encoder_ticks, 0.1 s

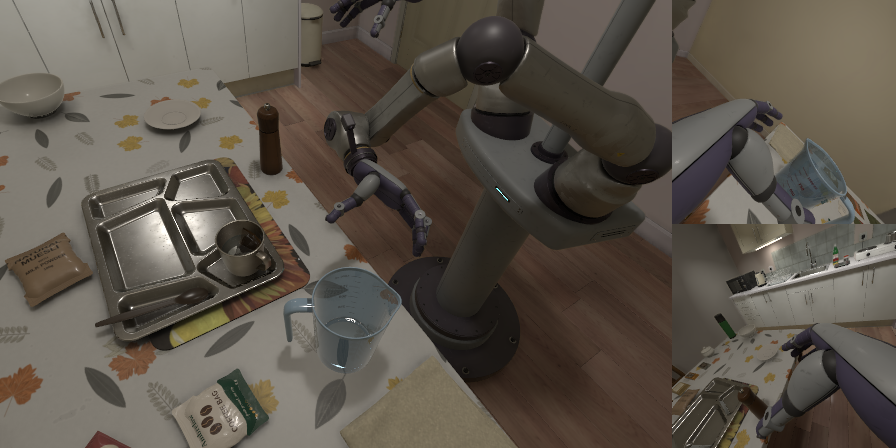R joints -30 1 124 92 -54 -15, 454 -194 1076, 73 31 -61, 37 -93 -3, 106, tips 16 -12 136, 28 115 137, 5 116 138, -18 116 134. L joints -24 66 95 -64 107 -112, 532 232 898, 52 82 -23, 85 -53 2, 106, tips 17 26 127, 30 -129 129, 6 -130 129, -19 -130 125. Camera 737 618 1379, -22 -64 -74, -96 26 7
1711,2062,3463,3096,1439,1880,106,16,-12,136,28,115,137,5,116,138,-18,116,134,1769,2804,3127,1320,3270,774,106,17,26,127,30,-129,129,6,-130,129,-19,-130,125

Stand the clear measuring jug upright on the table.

done
